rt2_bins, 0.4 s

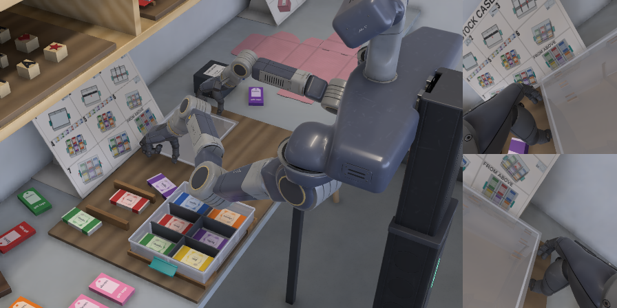R 653 -347 35, 3 0 -100, 99 -10 3, 53, tips 15 16 125, 23 85 126, 6 82 125, -10 40 63, -21 39 57. L 651 -67 36, 4 0 -100, -99 -12 -4, 64, tips 13 -8 124, 23 -87 125, 6 -87 125, -9 -41 65, -21 -39 59. Base. Camera -250 1098 1188, 39 -68 -62, -87 -50 0

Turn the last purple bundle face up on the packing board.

0 127 119 145 127 130 126 72 128 123 128 128 130 128 128 131 128 128 128 129 128 128 129 129 137 144 126 131 126 70 128 129 128 128 127 128 128 127 128 128 128 128 128 128 128 128 128 128
